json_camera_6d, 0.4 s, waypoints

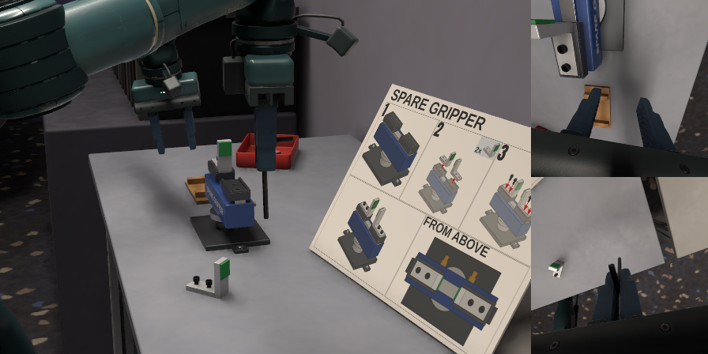R 0 -21 919, 0 95 31, 12 31 -94, 5. L -157 -58 1454, 13 89 43, -99 15 -1, 44. Base. Camera 541, 0 -95 -31
{"right": {"position": [0.000, -0.021, 0.919], "rotation": [0.993, -0.040, 0.108, 0.115, 0.312, -0.943], "gripper": 0.005}, "left": {"position": [-0.157, -0.058, 1.454], "rotation": [0.073, 0.424, -0.903, -0.989, 0.149, -0.010], "gripper": 0.044}, "base": [0.000, 0.000, 0.000]}

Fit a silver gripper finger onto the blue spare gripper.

{"right": {"position": [0.000, -0.021, 0.919], "rotation": [0.993, -0.041, 0.108, 0.115, 0.313, -0.943], "gripper": 0.000}, "left": {"position": [-0.147, -0.020, 1.349], "rotation": [-0.632, 0.348, -0.693, -0.771, -0.186, 0.610], "gripper": 0.044}, "base": [0.000, 0.000, 0.000]}
